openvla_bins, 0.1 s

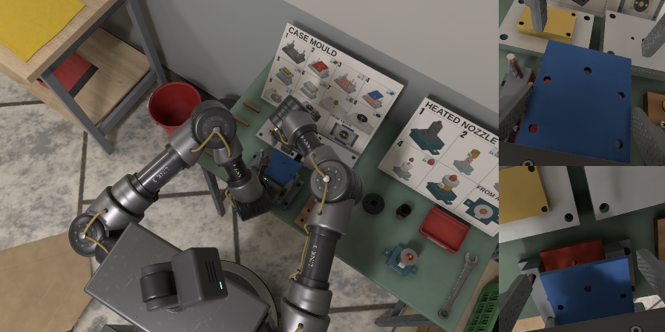R 131 -44 1322, 0 39 92, 82 53 -23, 110. L 84 26 1318, 43 -29 85, 81 53 -23, 101. Base. Camera 1347, -2 -37 -93

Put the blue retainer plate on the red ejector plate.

127 131 132 128 128 128 255 128 128 128 128 128 128 211 128 128 128
